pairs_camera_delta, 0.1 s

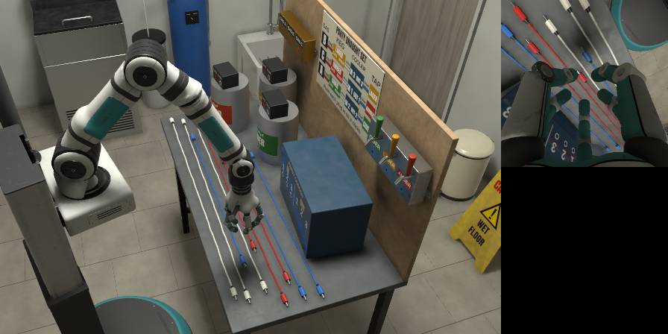R -25 184 1649, 1 78 63, -33 -59 74, 41, tips 0 -29 146, 27 -9 146, 17 23 146, -17 23 147, -27 -9 146. Base. Camera 1452, 0 -74 -68

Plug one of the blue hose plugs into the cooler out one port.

position x=+0 y=+16 z=+15 rotation rx=+0.0 ry=+0.1 rz=+0.0 grip=-1 thumb thumb_x=+0 thumb_y=+0 thumb_z=+0 index index_x=+0 index_y=+0 index_z=+0 middle middle_x=+0 middle_y=+0 middle_z=+0 ring ring_x=+0 ring_y=+0 ring_z=+0 little little_x=+0 little_y=+0 little_z=+0 | base forward=+0 left=+0 turn_left=+0.0
